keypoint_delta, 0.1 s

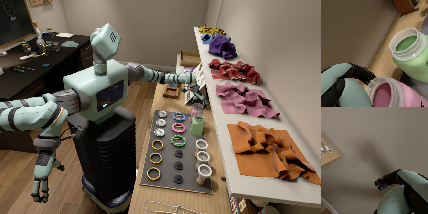R -283 531 292, 0 100 0, -9 0 -100, 81, tips 13 -10 103, 18 89 104, 3 90 105. L 309 717 974, 0 100 0, -87 0 49, 62, tips 13 -2 105, 20 -78 106, 5 -75 105. Base. Camera 852, 4 61 79, 100 -7 0

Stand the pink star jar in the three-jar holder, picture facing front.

R500500500 L500500500511500494488500507t501483500i499501501m500507499 B500500500
